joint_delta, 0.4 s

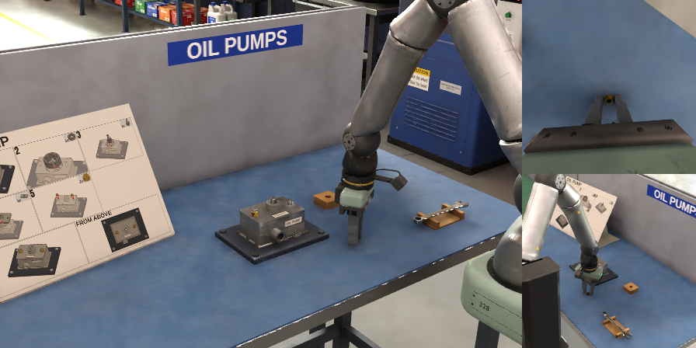R joints 65 26 -11 131 13 24 -29, 142 -361 16, 0 0 -100, 84 54 0, 22. Torso joints 529. Base. Camera 1093 606 734, -54 -74 -39, -81 58 1

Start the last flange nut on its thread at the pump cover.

R493483492500493516506478 B500500500
